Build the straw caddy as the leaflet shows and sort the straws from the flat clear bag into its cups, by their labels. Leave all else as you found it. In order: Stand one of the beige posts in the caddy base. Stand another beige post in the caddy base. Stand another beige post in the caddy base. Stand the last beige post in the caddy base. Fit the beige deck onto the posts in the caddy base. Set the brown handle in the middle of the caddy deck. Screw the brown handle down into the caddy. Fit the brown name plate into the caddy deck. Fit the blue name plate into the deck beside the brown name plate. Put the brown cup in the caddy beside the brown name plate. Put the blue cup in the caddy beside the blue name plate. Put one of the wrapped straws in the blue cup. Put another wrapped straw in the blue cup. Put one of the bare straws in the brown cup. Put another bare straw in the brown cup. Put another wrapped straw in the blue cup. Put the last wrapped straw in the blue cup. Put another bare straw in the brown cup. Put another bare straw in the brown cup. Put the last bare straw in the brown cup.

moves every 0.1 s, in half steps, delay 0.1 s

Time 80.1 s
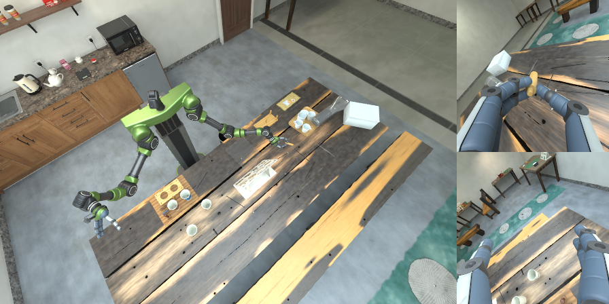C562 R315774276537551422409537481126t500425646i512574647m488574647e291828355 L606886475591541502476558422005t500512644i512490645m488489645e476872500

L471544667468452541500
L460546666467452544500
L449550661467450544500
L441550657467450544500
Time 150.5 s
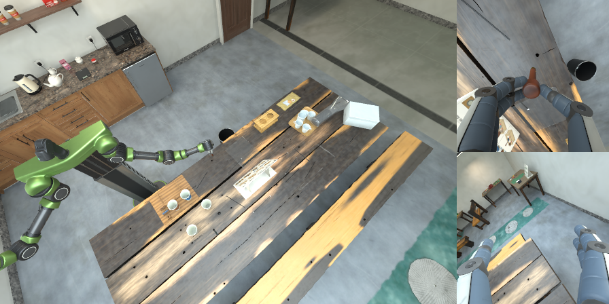C562 R184755176536551422409537482126t500425646i512574647m488574647e161809255 L432897464500600500491500600017t500517644i512483646m488483646e350849426

hold
hold
hold
B500502500
B500507500
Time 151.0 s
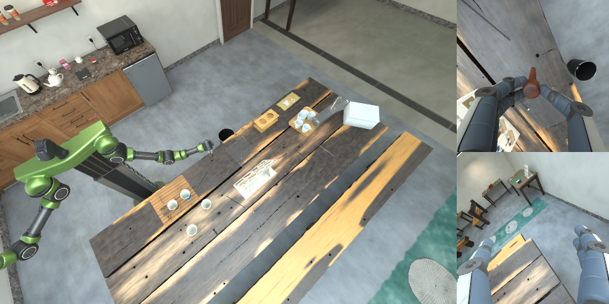C562 R184755176536551422409537482126t500425646i512574647m488574647e161809255 L431897464500600500491500600017t500517644i512483646m488483646e350850426

B500514500
B500520500
Lt500480492i500519492m500519492 B500526501
B500532501
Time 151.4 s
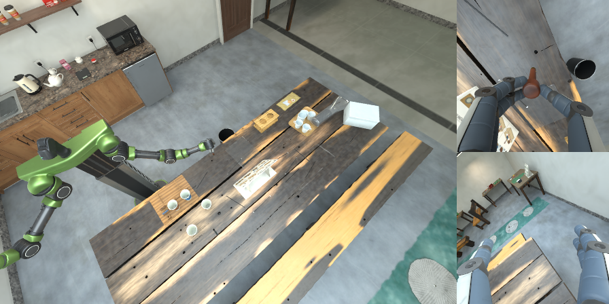C562 R188755179536551422409537482126t500425646i512574647m488574647e165809258 L436897467500600500491500600017t500517644i512483646m488483646e353850429

B500537501
B500542500
B500546501
B500551501
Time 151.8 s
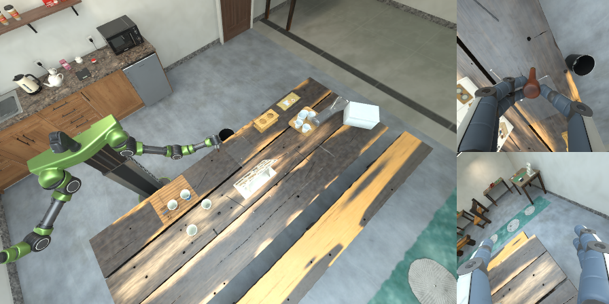C562 R202755189536551422409537482126t500425646i512574647m488574647e177809266 L448897478500600500491500600017t500517644i512483646m488483646e365850439

B500555501
B501559500
B501563501
B500566501
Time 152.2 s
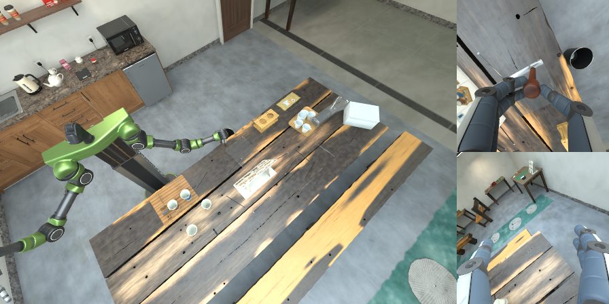C562 R220755203536551422409537482126t500425646i512574647m488574647e195809280 L466897492500600500490500600017t500517644i512483646m488483646e382850453

B500568501
B500570501
B500572502
B500574501
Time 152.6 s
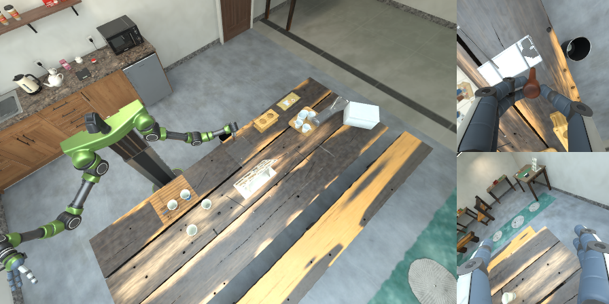C562 R244755221536551422409537482126t500425646i512574647m488574647e217809297 L489897511500600500490500599017t500517644i512483646m488483646e404850470

B500574501
B500574501
B500574502
L498498501 B500574501
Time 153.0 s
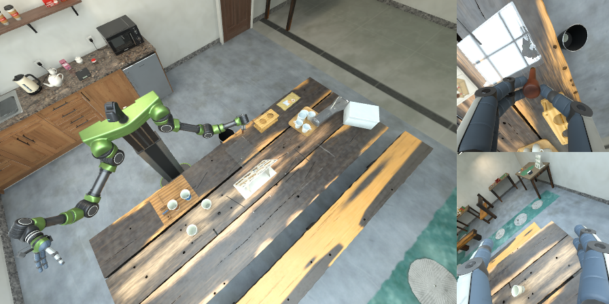C562 R266755237537551422409537481126t500425646i512574647m488574647e242809316 L509897528500600500490500599017t500517644i512483646m488483646e428850490

B500572501
B500570501
B500568501
B500566501
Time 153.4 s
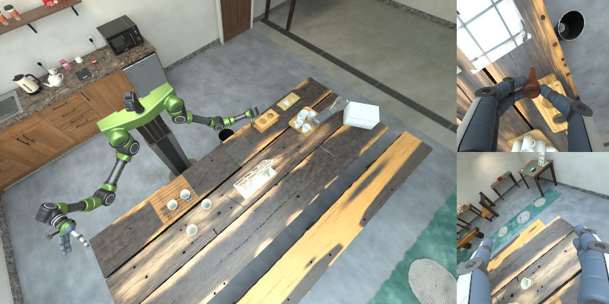C562 R293755258537551422409537481126t500425646i512574647m488574647e266809334 L535897550500600499489501599017t500517644i512483646m488483646e451849509

B500563501
B500559501
B500555501
B501551501
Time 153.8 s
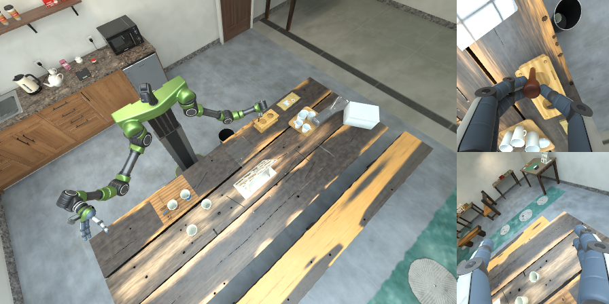C562 R313755274537551422409537481126t500425646i512574647m488574647e286809351 L555898567500600499489501599017t500517644i512483646m488483646e472849525

B501547501
B500542501
B500537501
B500531500
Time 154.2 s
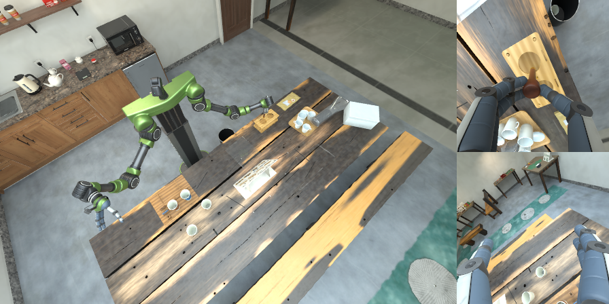C562 R329755286537551423409537480126t500425646i512574647m488574647e302809363 L570898579500600499489501599017t500517644i512483646m488483646e487849538

B500526500
B500520500
B500514501
B500508500
